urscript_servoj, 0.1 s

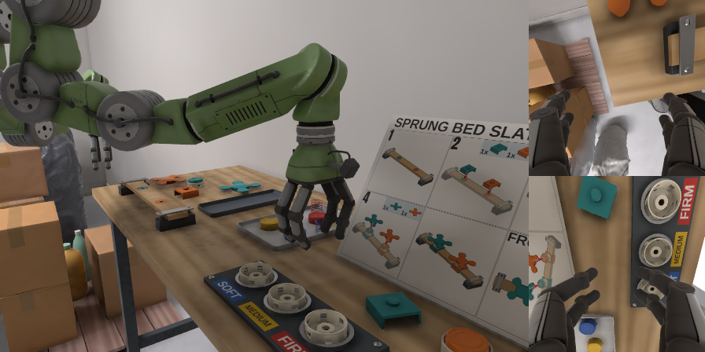R joints 57 -15 76 47 127 138 -96, 310 -556 95, -1 -1 -100, -97 24 0, 53, tips 19 -34 147, 18 34 146, -18 35 147, -18 -34 146. L joints 31 -26 65 77 112 158 143, 379 379 88, 0 0 -100, -47 -88 0, 126, tips 18 74 147, 18 -74 147, -18 -74 147, -18 74 147. Torso joints 710. Base. Camera -193 -935 347, 69 68 -24, 69 -72 -3
servoj([0.9978, -0.2533, 1.3253, 0.8195, 2.2121, 2.4164, -1.6780]) # right
rq_move(148) # right
set_thumb([0.019, -0.034, 0.147]) # right
set_index([0.018, 0.034, 0.146]) # right
set_middle([-0.018, 0.035, 0.147]) # right
set_ring([-0.018, -0.034, 0.146]) # right
servoj([0.5482, -0.4578, 1.1417, 1.3423, 1.9499, 2.7496, 2.4874]) # left
rq_move(0) # left
set_thumb([0.018, 0.074, 0.147]) # left
set_index([0.018, -0.074, 0.147]) # left
set_middle([-0.018, -0.074, 0.147]) # left
set_ring([-0.018, 0.074, 0.147]) # left
set_torso([0.710])
set_base([0.000, 0.000, 0.0000])

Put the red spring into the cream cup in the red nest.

servoj([0.8734, -0.2714, 1.3176, 0.8561, 2.1993, 2.4433, -1.5710]) # right
rq_move(147) # right
set_index([0.018, 0.035, 0.146]) # right
set_ring([-0.018, -0.034, 0.147]) # right
servoj([0.5492, -0.4581, 1.1422, 1.3421, 1.9507, 2.7500, 2.4866]) # left
set_base([0.000, 0.000, 0.0002])
